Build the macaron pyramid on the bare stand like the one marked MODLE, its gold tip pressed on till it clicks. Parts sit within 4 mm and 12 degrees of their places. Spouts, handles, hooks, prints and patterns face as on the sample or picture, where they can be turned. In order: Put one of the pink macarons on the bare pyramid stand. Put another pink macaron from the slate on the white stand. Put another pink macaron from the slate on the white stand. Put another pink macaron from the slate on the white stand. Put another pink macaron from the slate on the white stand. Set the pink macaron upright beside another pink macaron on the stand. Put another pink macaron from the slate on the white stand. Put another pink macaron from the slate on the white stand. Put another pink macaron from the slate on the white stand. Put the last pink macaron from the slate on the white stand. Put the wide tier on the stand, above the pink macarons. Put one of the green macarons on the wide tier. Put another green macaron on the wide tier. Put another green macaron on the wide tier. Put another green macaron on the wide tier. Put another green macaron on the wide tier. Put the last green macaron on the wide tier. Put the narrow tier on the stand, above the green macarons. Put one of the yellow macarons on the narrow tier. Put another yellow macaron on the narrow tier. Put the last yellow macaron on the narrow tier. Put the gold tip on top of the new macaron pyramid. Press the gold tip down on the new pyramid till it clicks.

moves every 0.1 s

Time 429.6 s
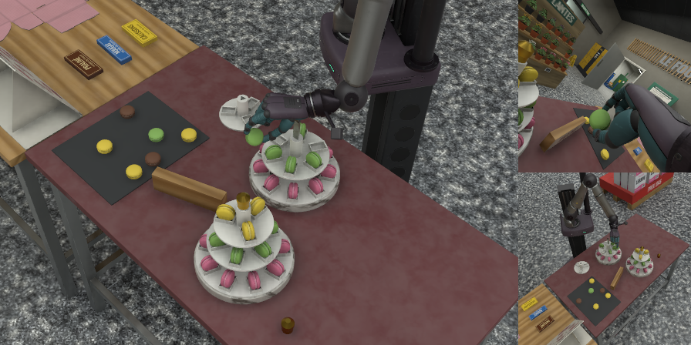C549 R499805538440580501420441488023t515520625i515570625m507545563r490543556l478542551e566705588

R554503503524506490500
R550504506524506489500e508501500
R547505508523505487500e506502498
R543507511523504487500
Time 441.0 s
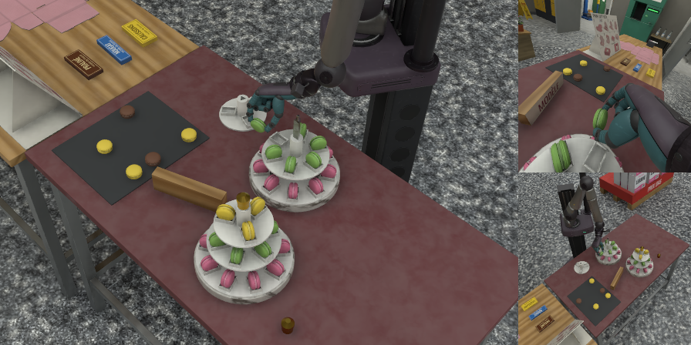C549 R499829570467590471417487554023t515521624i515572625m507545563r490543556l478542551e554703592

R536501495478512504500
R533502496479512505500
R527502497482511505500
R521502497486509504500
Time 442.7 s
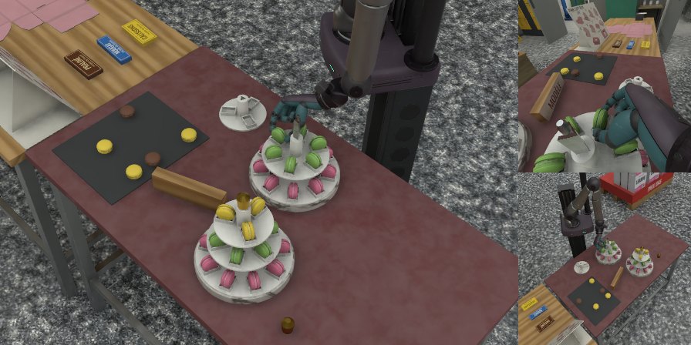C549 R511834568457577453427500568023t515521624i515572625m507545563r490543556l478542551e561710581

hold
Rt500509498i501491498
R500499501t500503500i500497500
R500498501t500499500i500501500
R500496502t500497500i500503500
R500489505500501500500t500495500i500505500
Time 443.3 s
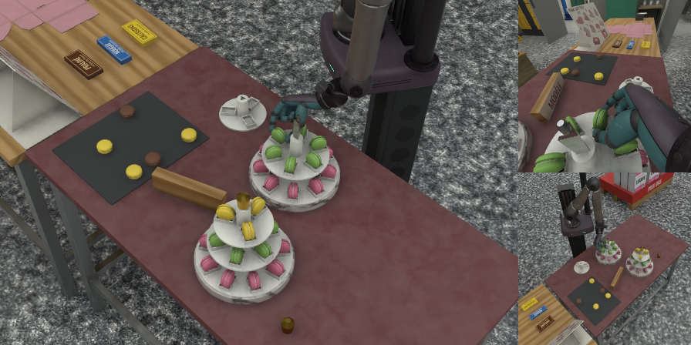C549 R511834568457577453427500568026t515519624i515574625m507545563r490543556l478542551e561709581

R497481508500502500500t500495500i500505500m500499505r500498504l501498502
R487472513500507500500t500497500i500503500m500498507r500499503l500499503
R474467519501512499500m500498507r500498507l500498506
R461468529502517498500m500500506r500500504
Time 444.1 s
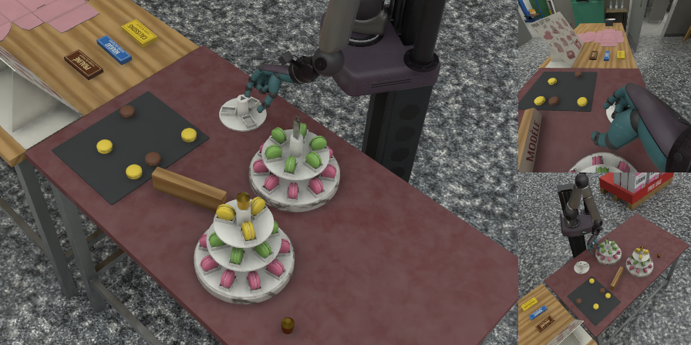C549 R492820584448580470451500587031t515515624i515579625m507543574r490541564l479539559e553698601

R469507563502526496500r500499501l500500501
R480520563501525496500r500499501e476512484
R491532560501524497500e472521471
R502544550501519498500e470531457
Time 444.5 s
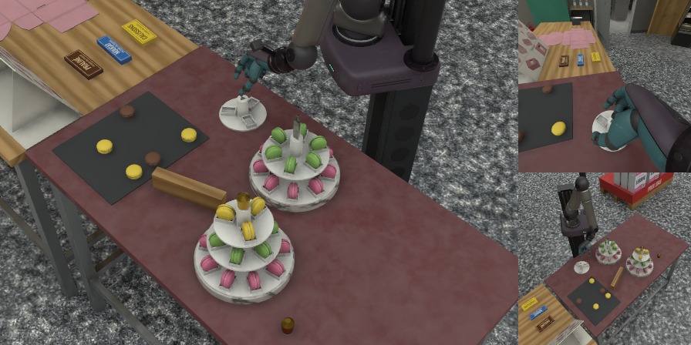C549 R484825604446583487477500597031t515515624i515579625m507543574r490540566l479539559e546701598

R508551538501514498500e470541449
R509549524
R507541514
R505527507
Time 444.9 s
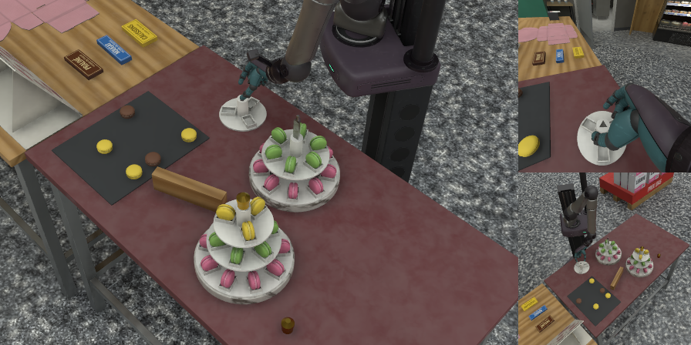C549 R485840614446584494488500599031t515515624i515579625m507543574r490540566l479539560e538714582

R503514504500501500500
hold
hold
hold
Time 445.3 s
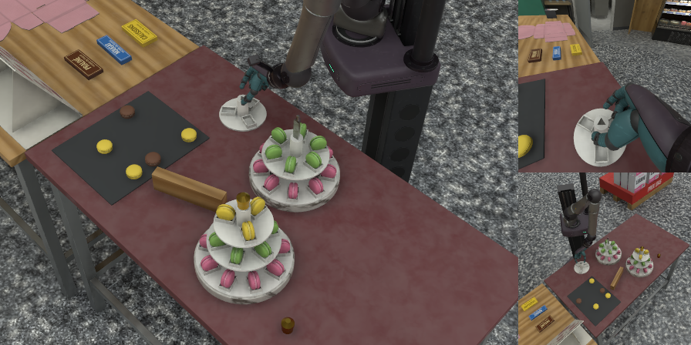C549 R486844615446584494489500599031t515515624i515579625m507543574r490540566l479539560e537717578

hold
R501508501
R501516501
R501522501499500499500
R501522501
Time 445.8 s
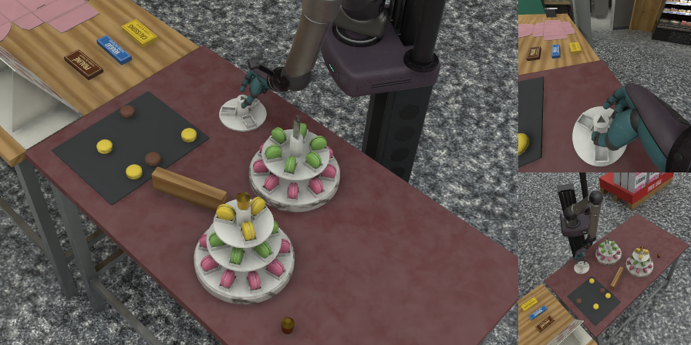C549 R486848615446584494489500599031t515515624i515579625m507543574r490540566l479539560e535722575

R501515501
R501508501500500500500
hold
hold
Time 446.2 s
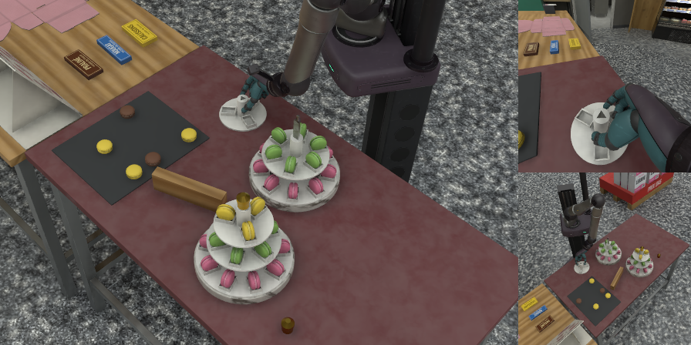C549 R486852615446584494489500599031t515515624i515579625m507543574r490540566l479539560e534726572

hold
Rt500505500i500495500
hold
Rt500505500i500495500
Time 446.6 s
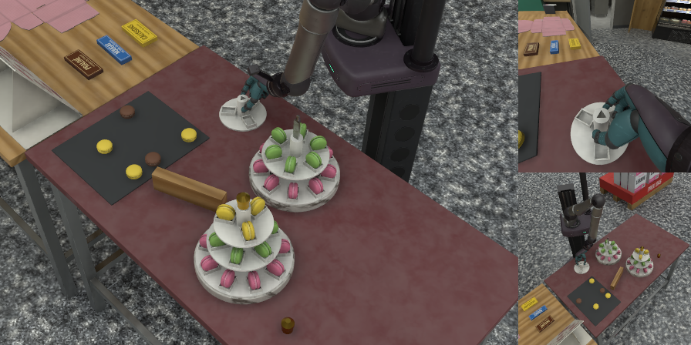C549 R486852615446584494489500599025t515519624i515574625m507543574r490540566l479539560e534726572

Rt500504500i500495500
Rt500504500i500495500
Rt500504500i500495500
Rt500504500i500495500
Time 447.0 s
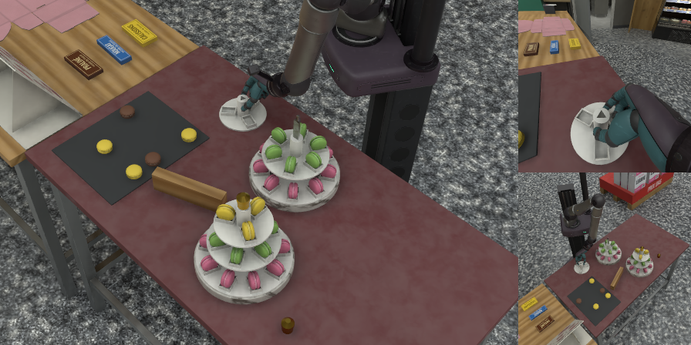C549 R486852615446584494489500599018t515523624i515569626m507543574r490540566l479539560e534726572

Rt500504500i500494500
Rt500502500i500500499
Rt500509498i501491498m500500499l500500499
Rt501518495i503482495m500500497r500500497l501500497
Rt502524492i504475492
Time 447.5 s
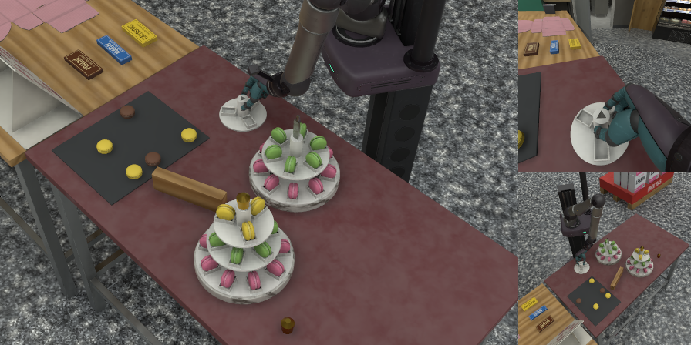C549 R486852615446584494489500599015t515525624i515567625m507543572r490540564l479539558e534726572

R500498502m500500497r500500497l501501497
R500488502t503524492i504476491m500500497r500500497l501500498
R500475501m500500497l500500498
R499459500m500500497r500500497l500500498
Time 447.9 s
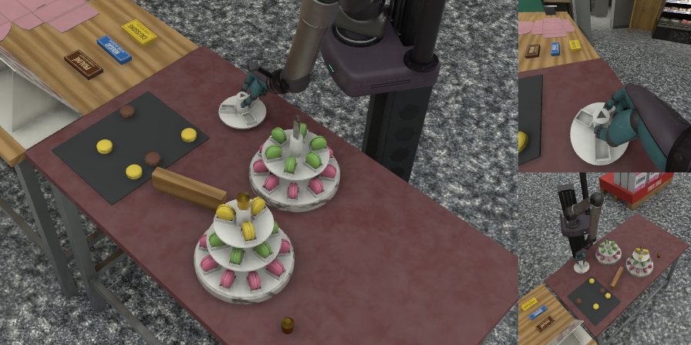C549 R486847614446584494489500599014t515526624i516566625m507543569r490540561l479540555e534723574

R498447499
R497439496500499500500m500500497r500501497l500501498
R496434493500497500500e534445568
R496432488500495500500m500500497l500501498e539452571
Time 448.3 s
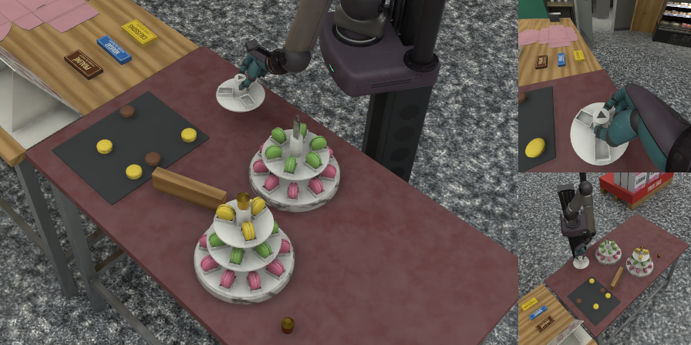C549 R484828613446584493488500599014t515526624i516566625m507543565r490541558l479541552e541705593

R496432483500493500500m500501498r499501499e541461571
R498435477500491500500
R500438470500489500500
R504444463500486500500m500501499r500501499l500501499
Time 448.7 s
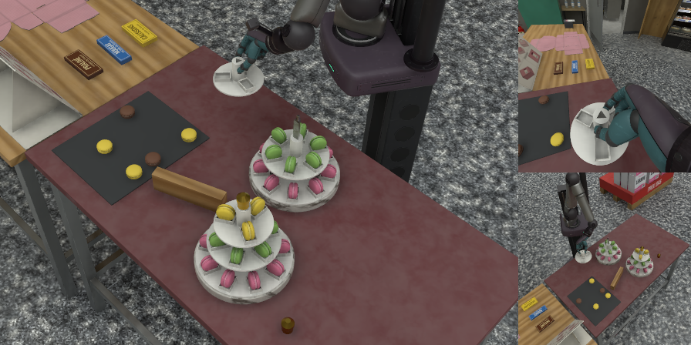C549 R484808604447584488478500597014t515526624i516566625m507544564r490542557l478541551e553693615

R508449457500483501500
R514457451500481501500
R519464447500480501500
R524472444500479500500
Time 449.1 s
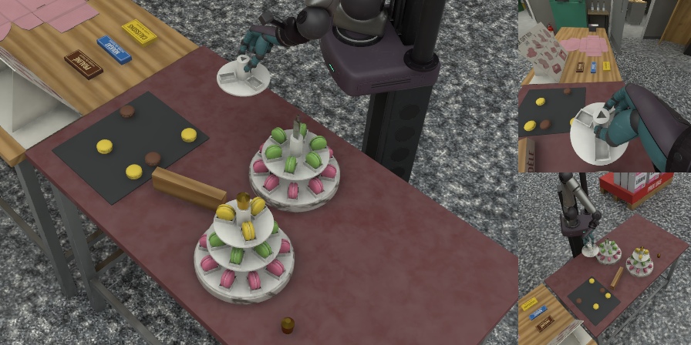C549 R489794588451584478458500591015t515526624i516566625m507545563r490542556l478542551e560691628

R529478443499478500500
R534485444499477500500
R539490447499477500500
R544495450500476500500
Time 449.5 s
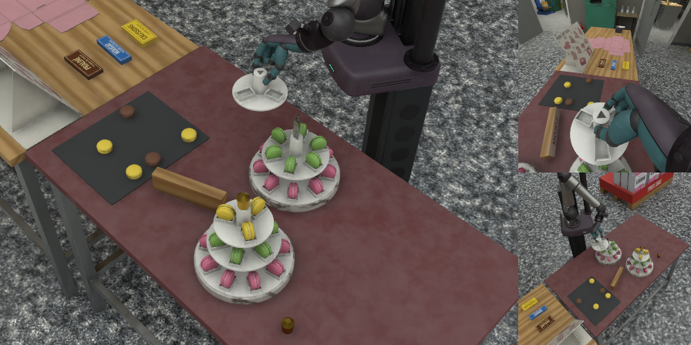C549 R500790570458584466437500578015t515526624i516566625m507545563r490542556l478542551e561691631

R547499455500476500500
R547503464500478500500
R544506474499481500500
R537508486499486500500
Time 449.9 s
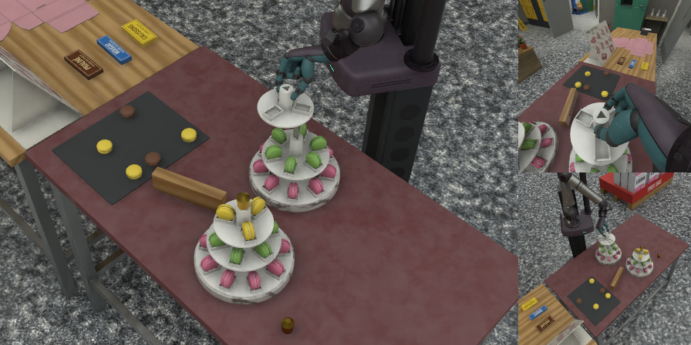C549 R515791558466584457421500561015t515526624i516566625m507545563r490542556l478542551e562691631

R529509494500490499500
R518507499
hold
hold
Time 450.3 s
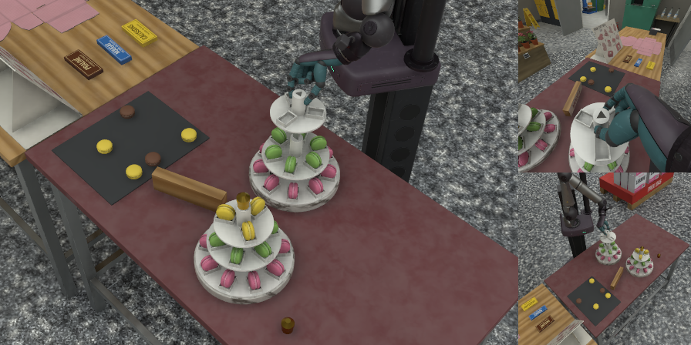C549 R521793557470584455417500556015t515526624i516566625m507545563r490542556l478542551e562691631

hold
hold
Rt504524493r500501500
R500501501500502501500
R501503501500503501500
